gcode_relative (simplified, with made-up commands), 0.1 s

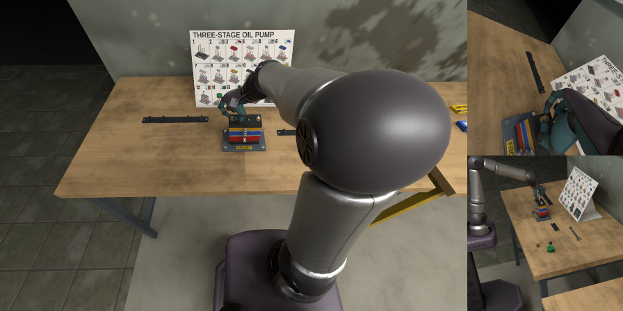R 505 169 120, 0 0 -100, 68 73 0, 6, tips 16 32 106, 22 62 107, 7 45 65, -10 42 58, -22 40 53. Camera 14 156 594, 57 1 -82, 2 -100 0

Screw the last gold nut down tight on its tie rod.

G91 G1 X0.0 Y0.0 Z0.0 A0.0 B0.0 C0.0 S3.2
M100 (thumb) -1.3 0.8 0.0
M100 (index) 0.9 -1.5 0.0
M100 (middle) 0.0 -1.0 1.2
